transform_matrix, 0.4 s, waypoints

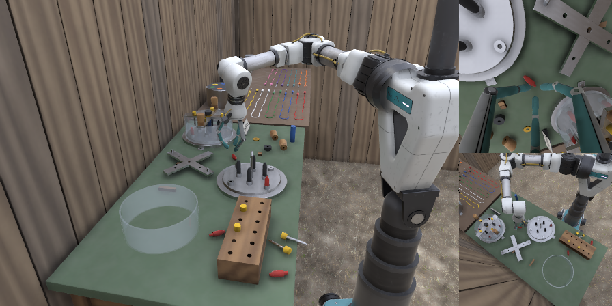R 453 -449 52, 7 -22 -97, 53 -82 23, 25, tips 0 -19 199, 16 9 199, -16 9 199. Base. Camera 489 738 625, -2 -89 -45, -100 3 -2
matrix: 0.847 0.527 0.066 0.453 0.528 -0.819 -0.225 -0.449 -0.064 0.225 -0.972 0.052; gripper: 0.025; thumb: 0.000 -0.019 0.199; index: 0.016 0.009 0.199; middle: -0.016 0.009 0.199
base: 0.000 0.000 0.000

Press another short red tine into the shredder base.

matrix: 0.972 0.217 0.089 0.452 0.234 -0.920 -0.315 -0.447 0.014 0.327 -0.945 0.051; gripper: 0.024
